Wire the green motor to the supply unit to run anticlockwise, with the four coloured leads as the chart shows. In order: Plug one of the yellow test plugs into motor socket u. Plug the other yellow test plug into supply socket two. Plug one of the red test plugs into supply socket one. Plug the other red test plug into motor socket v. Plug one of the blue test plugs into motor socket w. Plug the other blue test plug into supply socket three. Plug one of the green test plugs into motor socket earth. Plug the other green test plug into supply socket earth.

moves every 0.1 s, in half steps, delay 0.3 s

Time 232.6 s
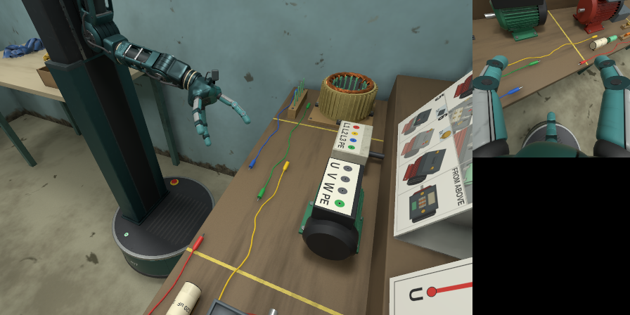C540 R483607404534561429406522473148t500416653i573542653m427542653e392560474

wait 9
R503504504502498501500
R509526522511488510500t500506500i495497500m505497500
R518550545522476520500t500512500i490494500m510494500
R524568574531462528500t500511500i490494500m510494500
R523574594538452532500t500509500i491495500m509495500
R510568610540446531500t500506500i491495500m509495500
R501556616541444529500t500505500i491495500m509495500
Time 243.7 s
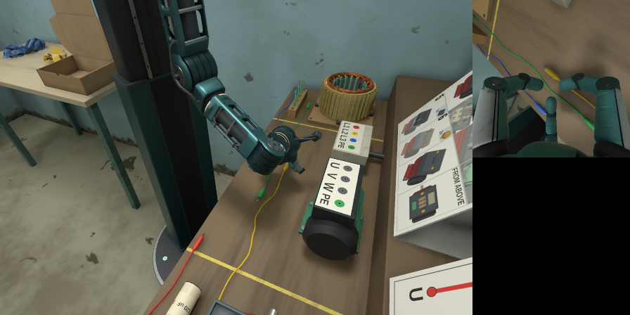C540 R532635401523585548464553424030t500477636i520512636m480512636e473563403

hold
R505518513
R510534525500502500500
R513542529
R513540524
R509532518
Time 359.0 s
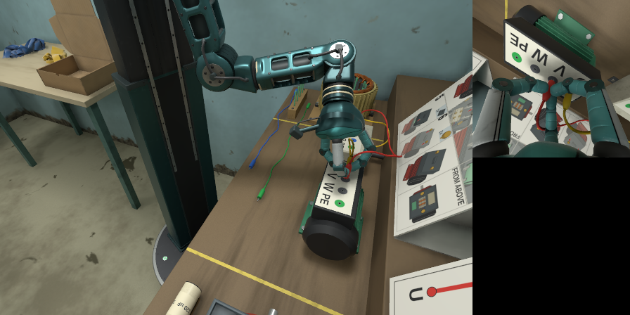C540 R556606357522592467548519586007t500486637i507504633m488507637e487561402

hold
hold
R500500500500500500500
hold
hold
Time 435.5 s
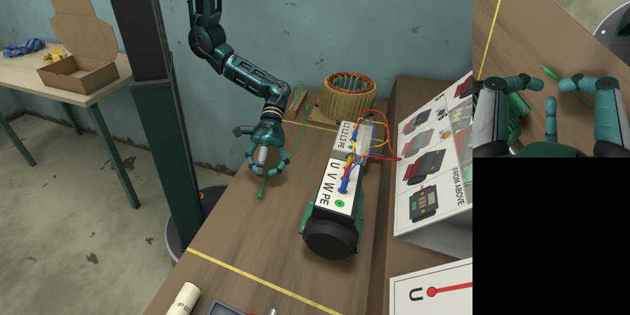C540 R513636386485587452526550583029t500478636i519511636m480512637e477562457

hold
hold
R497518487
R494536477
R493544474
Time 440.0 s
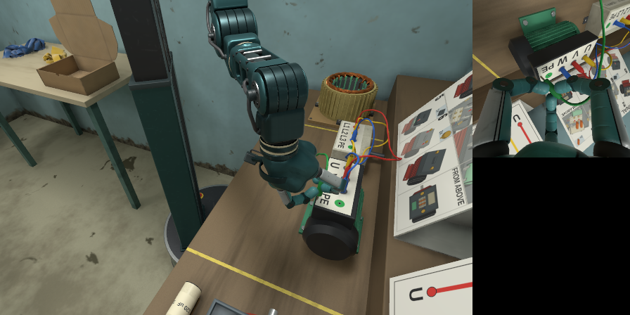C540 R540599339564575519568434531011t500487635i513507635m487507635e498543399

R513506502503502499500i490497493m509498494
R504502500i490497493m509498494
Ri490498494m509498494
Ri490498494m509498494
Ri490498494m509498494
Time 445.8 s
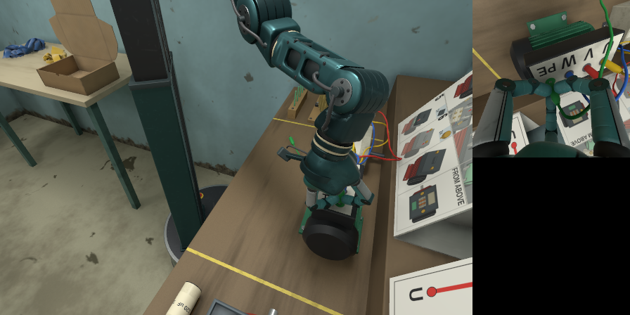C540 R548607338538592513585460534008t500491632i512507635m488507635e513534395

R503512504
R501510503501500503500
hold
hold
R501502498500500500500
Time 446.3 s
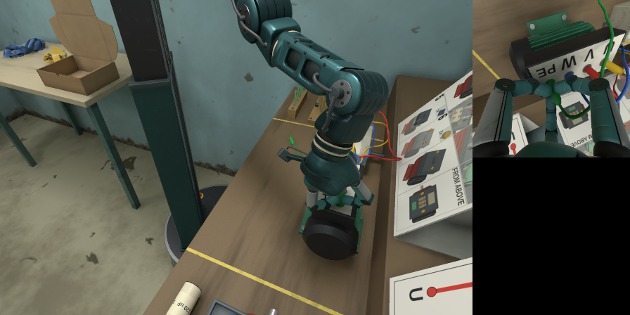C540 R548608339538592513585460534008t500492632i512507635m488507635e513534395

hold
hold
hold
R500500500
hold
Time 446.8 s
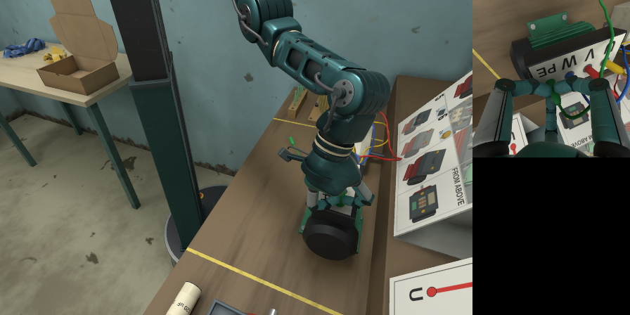C540 R548608338537592512586461534007t500492632i512507635m488507636e513534395

Rt500506497i484491488m515491488
hold
R500500500
hold
hold
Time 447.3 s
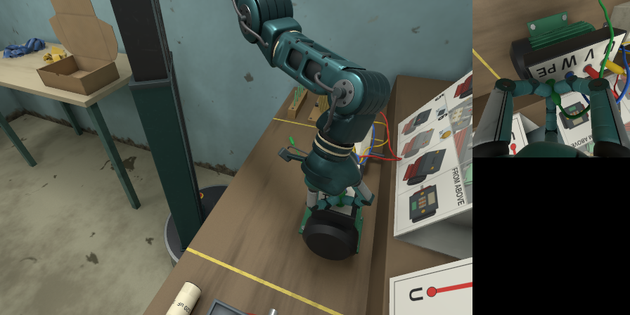C540 R548607338537592512586461534007t500492632i512507636m488507636e513534395

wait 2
Rt500504498i491495494m509495494
Rt500501500i499499500m501499500
Rt500499500i501500500m499500500
Rt500498500i501501500m499501500
Rt500497500i502501500m498501500
Rt500496500i502501500m498501500
Ri503502499m497502499
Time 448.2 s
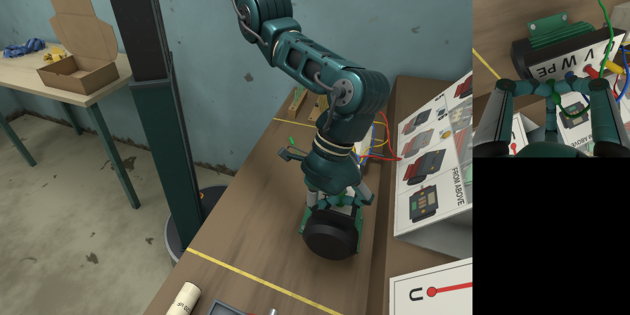C540 R548607338537592512586461534008t500492633i513507637m488507637e513534395

Rm498501499
Rt500497501i501500500
Rt500496502
R502500501498494504500t500496503m500500501
R503498504494482513500
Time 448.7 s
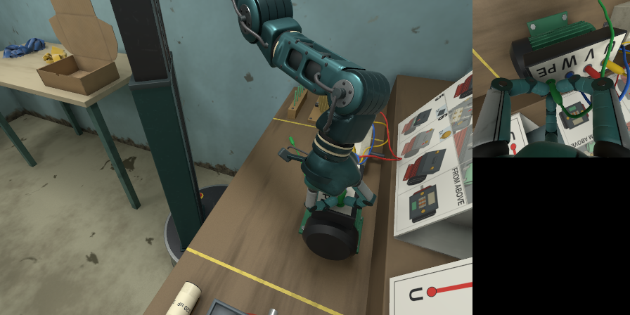C540 R548608338537592512586461534017t500487633i516509636m484509636e513534395

R504496504488470519500t500498502
R504496504488466521500
R505494503488466521500
R505492503486466520500
R504492502486466520500
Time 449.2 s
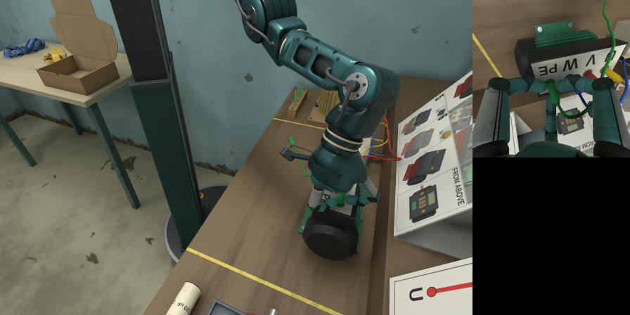C540 R548607339527596512583471548020t500482636i516509636m484509637e515534397

R503494504485468522500
R504494502488474519500t500505500i496498500m505497500
hold
R500500500499496502500t500505500i496498500
Rt500504500i496497500m505497500
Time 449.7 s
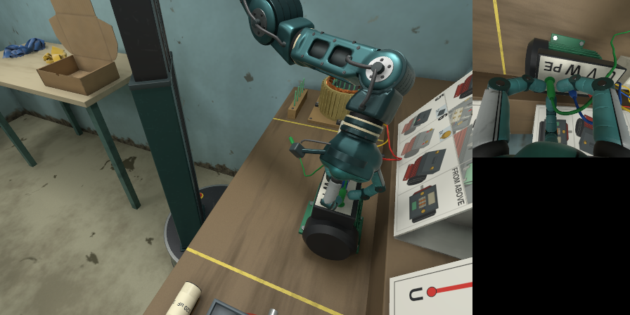C540 R549605339506600505568492573020t500482636i516509636m484509637e519537402

Rt500499500i496498500m501500500
Rt500501498i497498498m503498497
Rt500507495i490494492m511494491
Rt500511492i487492488m515491487
hold
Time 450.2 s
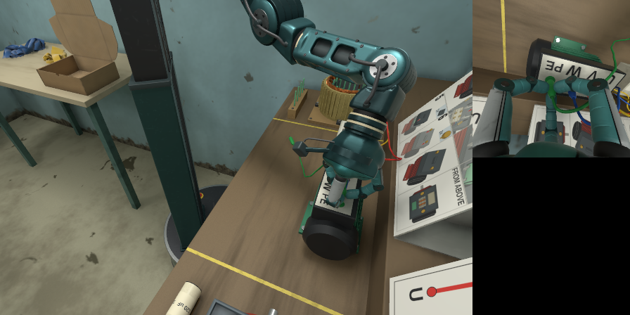C540 R548605339504600504565495576010t500486637i511507637m489507638e520538403

Rm513492489
Rt500510494i488493490
R499500497
R497504496
R496512498
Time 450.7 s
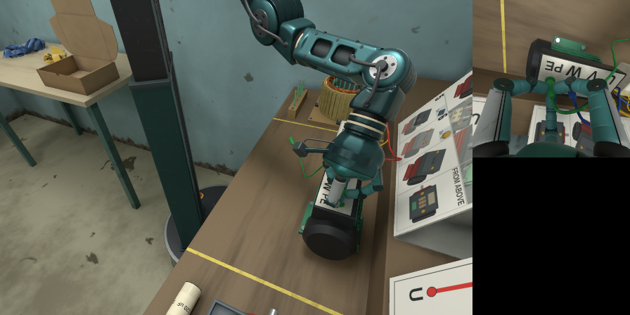C540 R548605339504600504565495575008t500488636i510506636m490506636e520538403

R497520501t500510493i487492489m514491488
R496526503t500511492i485491487m516490486
R496528503t500513491i483490486m518489485
R496530503t500513491i482490485m518489484
Rm519489484
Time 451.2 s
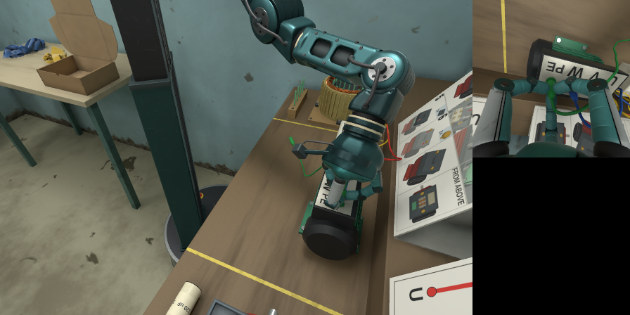C540 R548606339504600503565495576008t500488635i511506635m490506636e520537403

R496522503t500513491
hold
hold
R498520504t500507495i489494492m511493492
R497518505t500501500i498499500m502499500
R497516505t500499500i501500500m499500500
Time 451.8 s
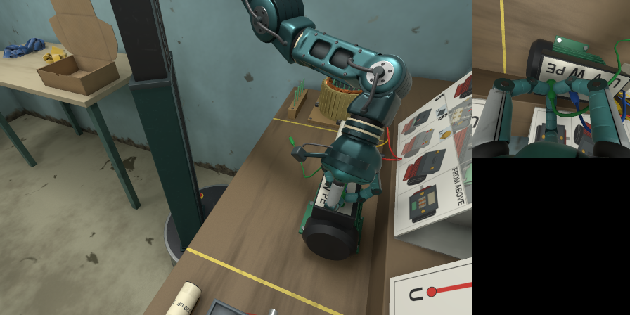C540 R548608339504600503565495576008t500488635i511506635m489506636e520536402

Rt500498500m499501500
Rt500497500i502501500m499501500
R498498504t500497500i503501500m498501500
R498470504t500492501i507504501m492504500
R499440502i507504501m492505500
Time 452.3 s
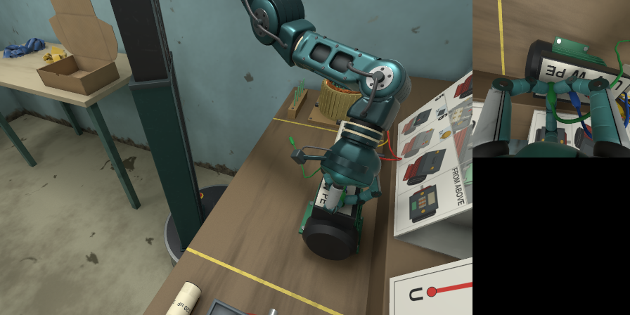C540 R548610339504600504565495575011t500487635i512507635m488507636e520537403

R501416503496500498500t500494501
R501406507493500496500m498501501
R499418520486500493500
R497440528481500488500m501500500
R496462540476500486500
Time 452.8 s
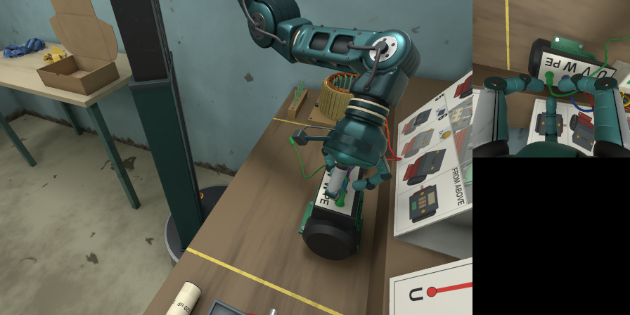C540 R548597340504600502565496575028t500478636i519511636m480512636e519539405

R495476551471500481500
R495494569469502478500
R494512584469504472500
R493530604477508464500
R494548617489510459500
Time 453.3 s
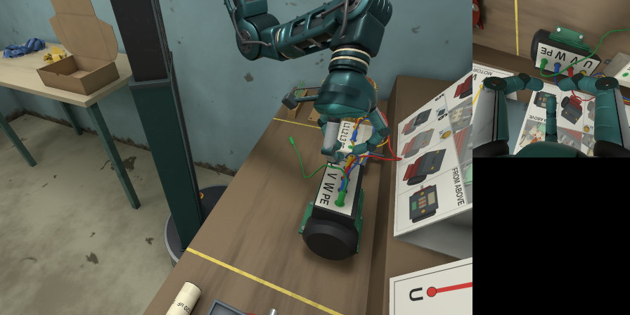C540 R548584349517597481565503576029t500477636i519511636m480511636e512551418

R492562621504510460500
R491570618520506463500
R494576613535504470500
R497580610544500479500
R497580606554494495500
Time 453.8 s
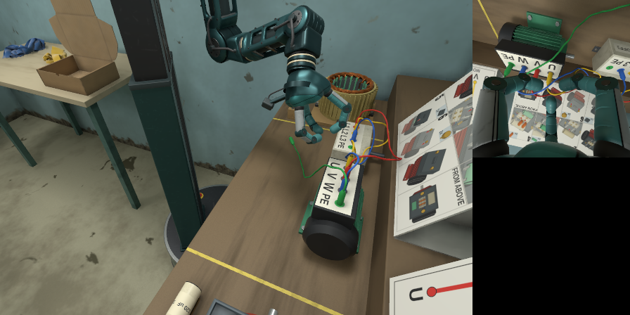C540 R546595376544584469570489570029t500477636i519511636m480511636e490563448

R498580604561488512500
R501576594562486528500
R503570584557484539500
R503564575551484545500
R502558568543484548500
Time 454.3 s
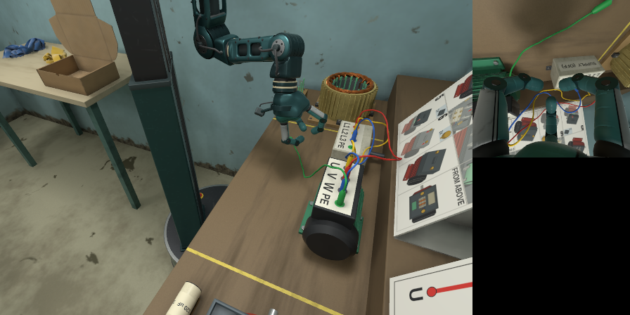C540 R545615405549587508568456559029t500477636i519511636m480511636e481563457

R501552561533486545500
R501548556527488540500
R500544549519490534500
R500538540512492526500
R500530531505496516500
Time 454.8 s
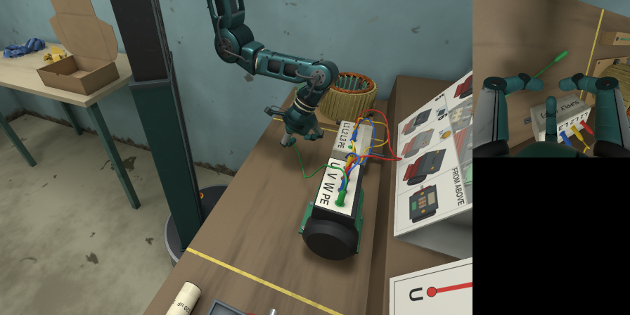C540 R545631425510588546578464552029t500477636i519511636m480511636e497562444

R500524522503498508500
R500514513
R499506506
R499502502500500500500
hold
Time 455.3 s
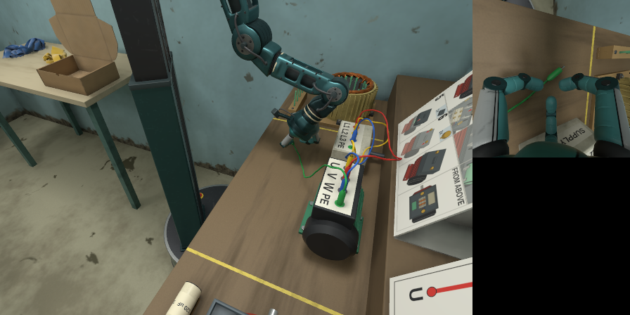C540 R544639434493584553580473553029t500477636i519511636m480511636e509558440

hold
hold
R499506515496502500500
R497514530491504500500
R496526536
R497534530496502498500
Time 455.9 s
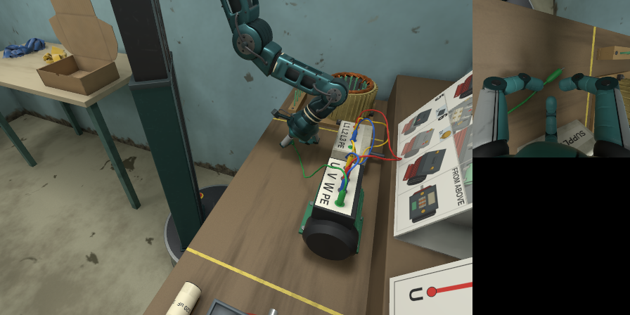C540 R544640434493584553580473553029t500477636i519511636m480511636e509558440

R499532520
R498524513t500503500i498499500m502499500
R502516505t500505500i496498500m504498500
R499510502m504498500
R499508502t500504500i496498500m504498500
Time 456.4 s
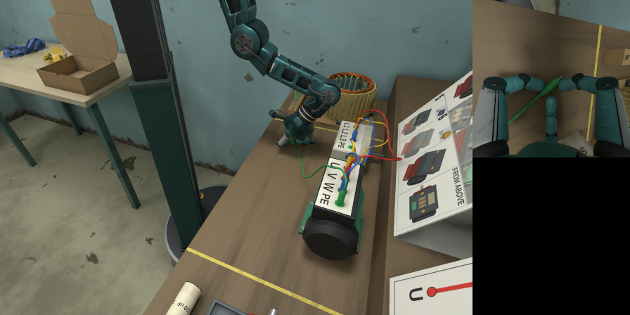C540 R543646441494587550581475552029t500477636i519511636m480511636e508559443

R496508503i496498500m504498500
Rt500503501
Rt500499500i499499499m501499500
Rt500502499i496497498m504498498
Rt500503498i494497497m505497497
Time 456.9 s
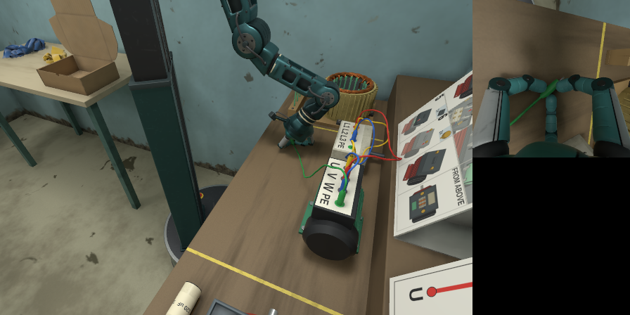C540 R544648441495587549581475553018t500483636i515508636m485509636e509559443

hold
Rm504498498
R496504503t500503498m505497497
R497496501t500505497i495497498m507496495
R500486500499500497500
R504472497494500490500t500504498i498499500m507496496
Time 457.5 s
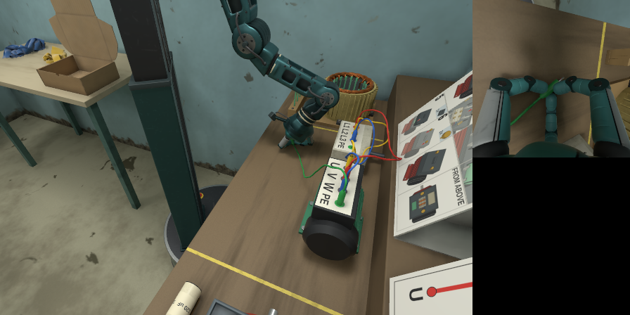C540 R544648442495587549581475552012t500485635i511506634m487508635e509559443

R507462495487500485500i501501502m505496497
R512458490482498478500m506496496
R516458486477498471500t500504497i500500502m507495495
R521458484466498465500t500505496i499499500m507495494
R528456480457498461500m508494494
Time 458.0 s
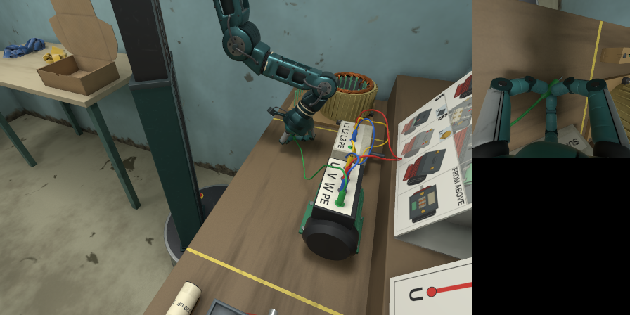C540 R545642441502590544579472554009t500485635i508505633m487507636e502561446

R532454476447496463500m508494493
R537454471441494471500m508494494
R545452468437492482500m507494493
R552452463436492495500m507494493
R560452460434492508500t500504497i500500501m506494494
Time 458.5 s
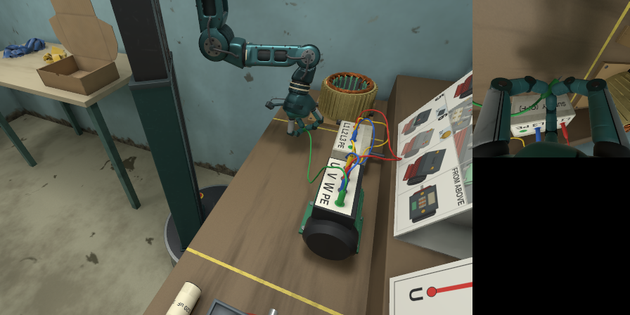C540 R553631434530595509568472568009t500485635i509505634m488507636e484563453

R563456458433492514500i501501502m505495495
R563458453436492508500i502501503m505495495
R561464450442492500500i501501502m506494494
R552480448457494497500t500505497i499500501m507493494
R545496449475494497500t500504497i500500501m506494494
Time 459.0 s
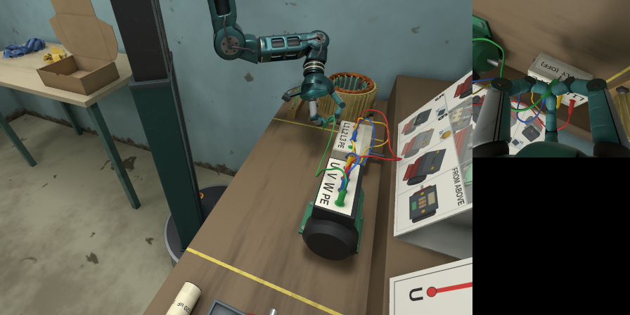C540 R567618423531586458561516577009t500486635i509505634m488507636e493563454

R535510452489498499500t500505497i499500500m507493493
R527518458t500506496i498499499m507493492
R521520466498500499500t500506497i494496495m508495495
R515516474t500504498i496498497m506497497
R507510486
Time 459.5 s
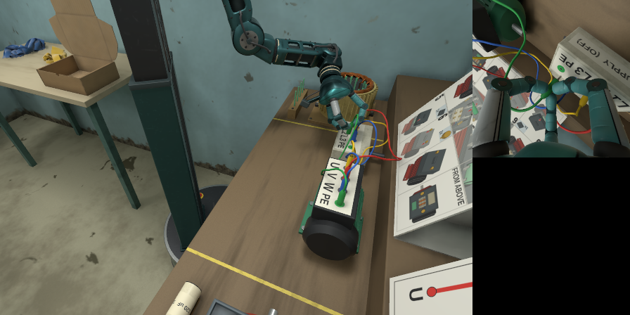C540 R579616410534571438558536573010t500485635i510506635m488507636e506560454

Rt500505498i498499500
R499500497
hold
hold
Rt500505497i498499500m507496496
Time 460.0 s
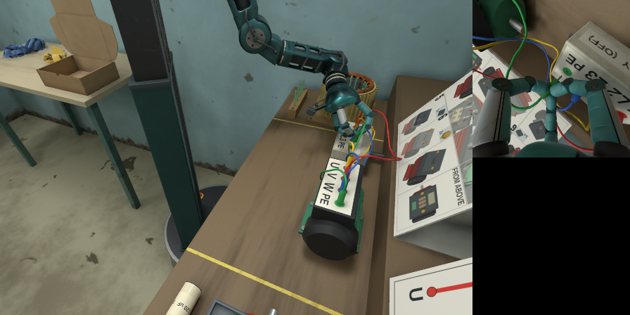C540 R582618405534571438558536573008t500486636i507504632m488507636e511559453

hold
hold
R500508504
R498514508501502498500
R499514506
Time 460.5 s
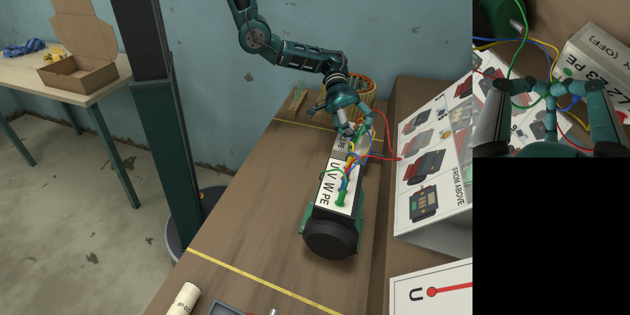C540 R582618405534571438558536573007t500486637i506504633m488507637e511559453

R499512502
R500512500
R499510502504500502500
R498506504513500506500
R498502504521500512500
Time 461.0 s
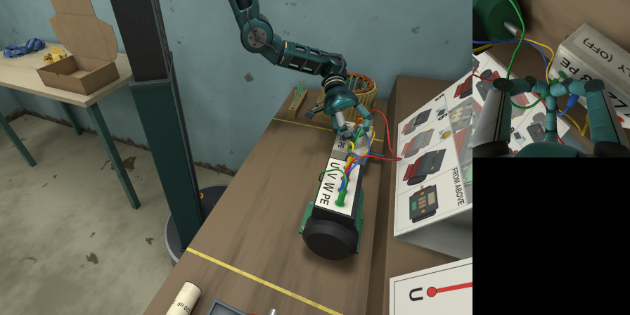C540 R582621406534570438559535573007t500486637i506504633m488507637e512558453

R497502505526500515500t500507496i497498499m509495494
R496502507524500514500i497498498m509495493
R496506504516500508500t500508495i496498497m510494492
R499510502507500504500
R499512502
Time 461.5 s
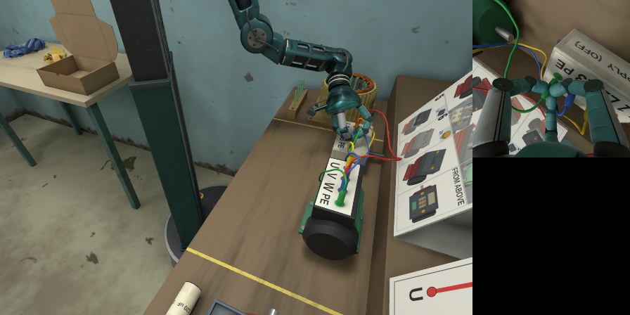C540 R581622407528581449557528577007t500486637i506503633m488507637e513558452

R497512501
R497510501
hold
hold
R498504499515498510500t500511492i493496495m514492489
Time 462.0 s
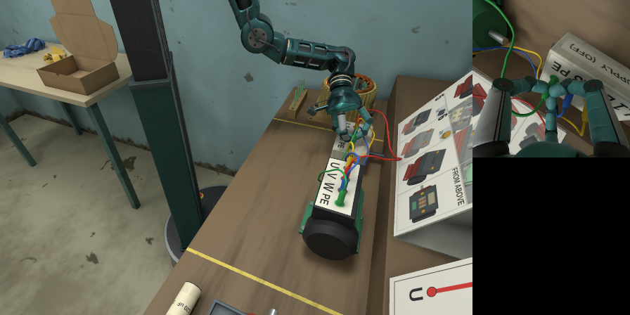C540 R581624407527584453556526578006t500486637i505503632m488507637e513558451

R498504499529498519500t500513491i491495493m517490487
R501506498524500514500
R498510499
R496512503503500504500
R496514504
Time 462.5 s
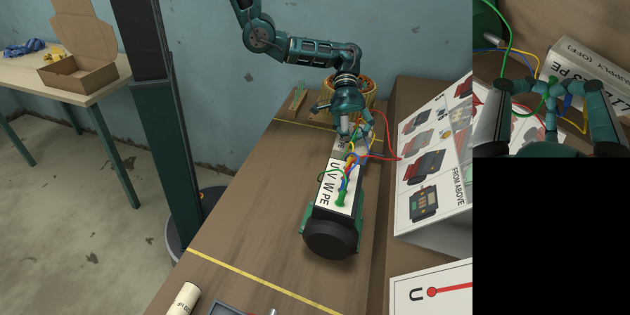C540 R581624407521591464554520582006t500486637i505503632m488507637e515557450

hold
hold
hold
R503502499500500500500
hold
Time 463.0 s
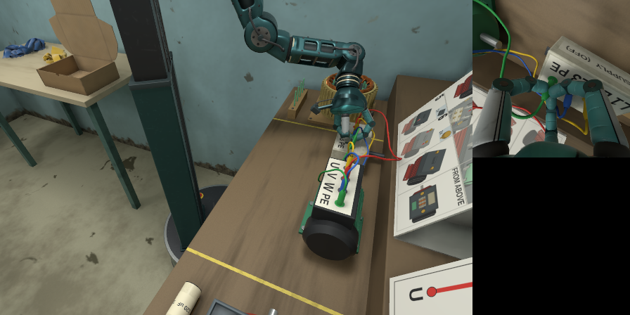C540 R581624407520592465554519582006t500486637i504503631m488507637e516557449

R502502501
hold
R500500500
hold
hold
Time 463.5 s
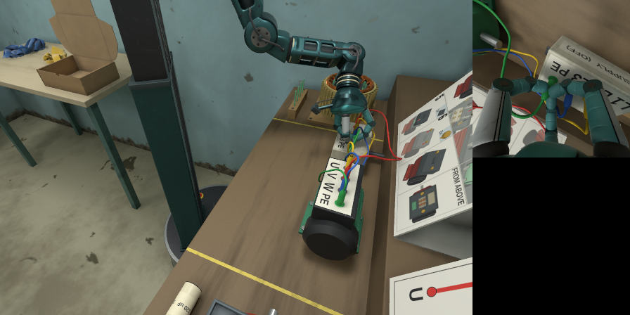C540 R581624407520592465554519582006t500486637i504502631m488507638e516557449

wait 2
Ri493496495m516491487
Rt500506495i500500501m509495493
Rt500499498i508505504m500500497
Rt500496499i511507505m497502499
Rt500496499i512507505m496502499
Rt500496500i506504503m496502500
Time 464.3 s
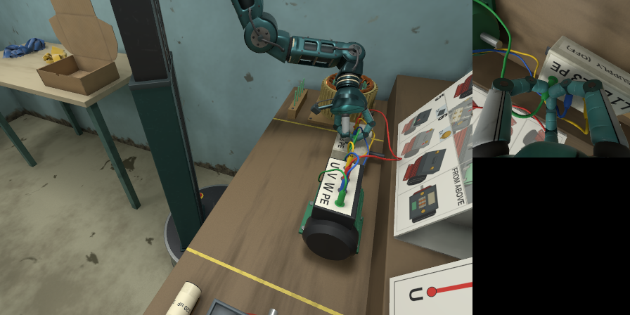C540 R581624407520592465554519582006t500486638i504502631m488507638e516557449

Rt500498500i502501501m497502500
Rt500500501
R501502498510500507500t500501500
R501500494528498516500
R503498490539498521500
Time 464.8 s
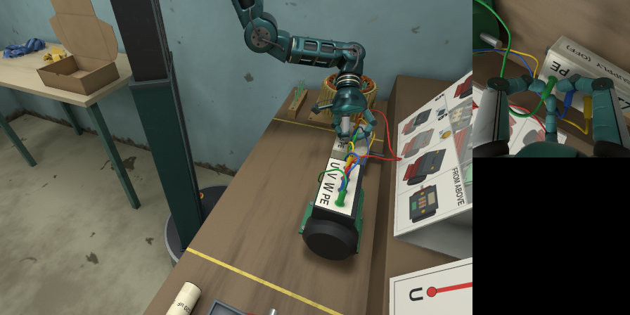C540 R581624407520592465554519582021t500481636i516509637m484509636e516557449

R506496487543498526500m500500501
R505496489534498521500t500505500i495497500m503498501
R503496495517500511500
Rt500505500m504497500
Rt500504500i499500500m505497500
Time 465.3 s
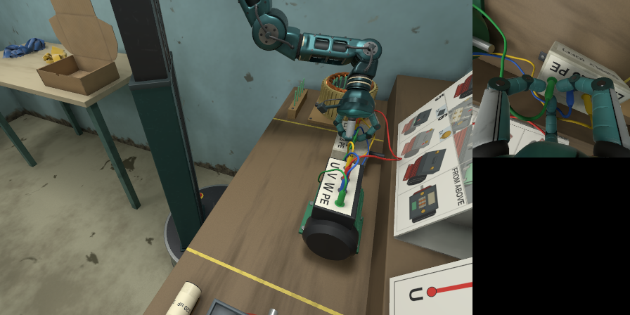C540 R581624406507599488552507585021t500482636i516509637m483510636e524553443

Rt500499500m505497500
Rm505497500
Rt500506496i491495494m507496494
Rt500511493i485491489m512493489
Ri486492489
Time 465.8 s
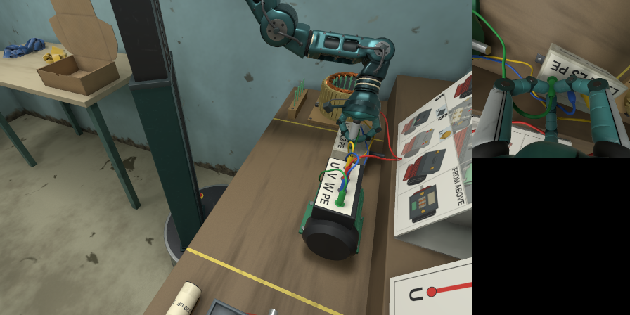C540 R581624406502600495551503586011t500487637i512507637m488507637e527551441

Rt500511493i484491488m512493489
R500500500m513493489
R499500502i483490487
R498506504t500511492i483490486m514492488
R496514503t500512492
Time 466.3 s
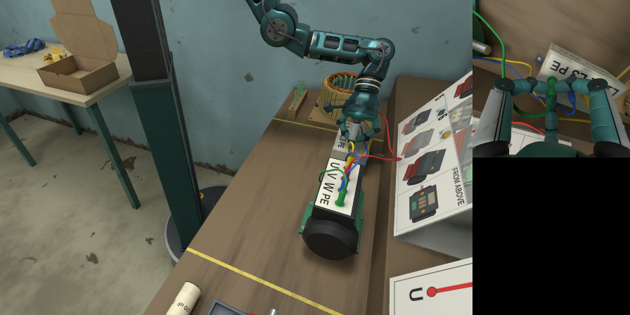C540 R581624406502600495551503586007t500488636i511507637m491505636e527551441

R496520503t500513491i481489484m515491486
R496526503t500514490i480488483m517490485
R496530503t500515489i479488481m518490483
R495532502i479488482
R494526504
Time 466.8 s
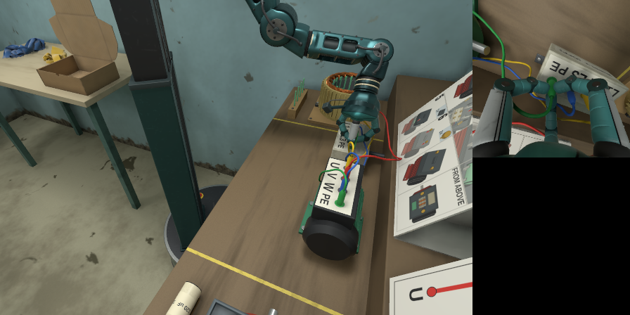C540 R581624406503600495551503586007t500488636i511507637m490506636e527551441

R494526504
hold
hold
R496512503t500513491i481489485m516491486
R499500502t500504496i491495493m506496494
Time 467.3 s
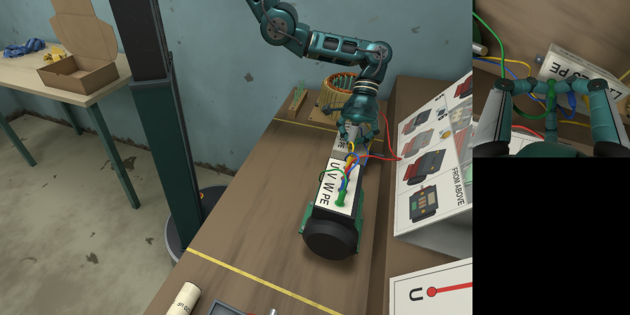C540 R581626406503600495551503586008t500488635i511507636m490506635e528550441

R499498502t500493501i504502499m495503500
Rt500489502i508505500m490506501
Rt500488503i510506501m489507502
R497494501t500493500i507504501m490506502
R500474500t500498500i503502501m493504502
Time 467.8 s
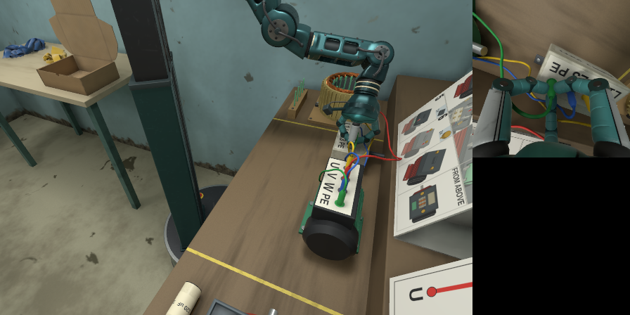C540 R581626406502600496551503586011t500485635i512507635m489506634e527551441

R501448498t500501499m495503501
R501416498501500498500i499500500m498501501
R498394499499500497500m502499500
R493388501496500494500m504498500
R487392503493500488500
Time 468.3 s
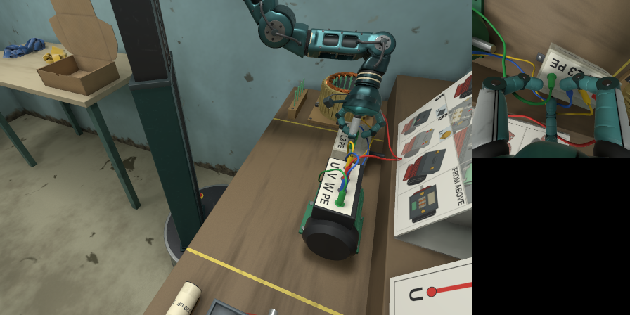C540 R581618406502600495551503586033t500477637i521512637m477514637e526552442

R483402503487500480500
R477410502480500477500t500496500i503502500m498501499
R467416504473500473500t500491500i508504500m493504499
R453422506464500473500t500488505i512507507m488507507
R423434507459502484500t500485512i514508513m486508513
